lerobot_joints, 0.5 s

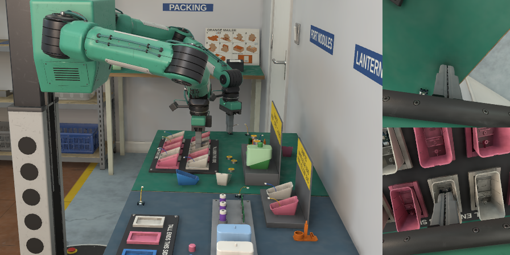R joints 82 19 -111 106 -105 69 -91, 470 -16 834, 0 1 -100, -2 100 1, 1. L joints 73 47 -97 96 76 -72 -104, 581 270 823, 0 0 -100, -42 91 0, 0. Torso joints 678. Base. Camera 560 -1728 1382, -6 96 -27, 100 7 1
{"right_j1.pos": 82.2, "right_j2.pos": 19.1, "right_j3.pos": -111.2, "right_j4.pos": 105.5, "right_j5.pos": -104.5, "right_j6.pos": 69.0, "right_j7.pos": -90.6, "right_grip.pos": 0, "left_j1.pos": 73.1, "left_j2.pos": 47.2, "left_j3.pos": -97.1, "left_j4.pos": 95.6, "left_j5.pos": 75.8, "left_j6.pos": -72.1, "left_j7.pos": -103.7, "left_grip.pos": 0, "t1.pos": 678.2, "forward.pos": 0.0, "left.pos": 0.0, "turn_left.pos": 0.0}

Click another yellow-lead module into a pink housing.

{"right_j1.pos": 81.0, "right_j2.pos": 18.7, "right_j3.pos": -111.8, "right_j4.pos": 104.1, "right_j5.pos": -105.3, "right_j6.pos": 68.1, "right_j7.pos": -91.2, "right_grip.pos": 0, "left_j1.pos": 73.1, "left_j2.pos": 47.0, "left_j3.pos": -97.0, "left_j4.pos": 95.2, "left_j5.pos": 76.0, "left_j6.pos": -72.2, "left_j7.pos": -104.0, "left_grip.pos": 0, "t1.pos": 677.3, "forward.pos": 0.0, "left.pos": 0.1, "turn_left.pos": 0.0}
